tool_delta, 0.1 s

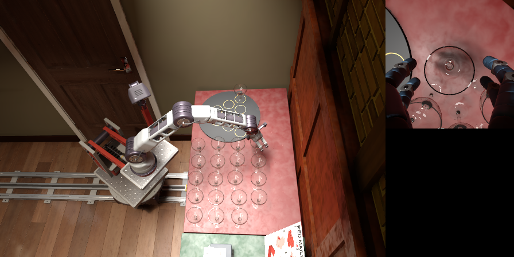R 166 1728 1049, 22 97 14, 53 0 -85, 104, tips 19 -60 147, 18 61 147, -18 61 147, -18 -61 147. Base. Camera 1852, -11 82 56, 99 13 0

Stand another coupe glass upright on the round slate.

R496500516500500500482t500509500i500489500m500489500r500511500 B500500500
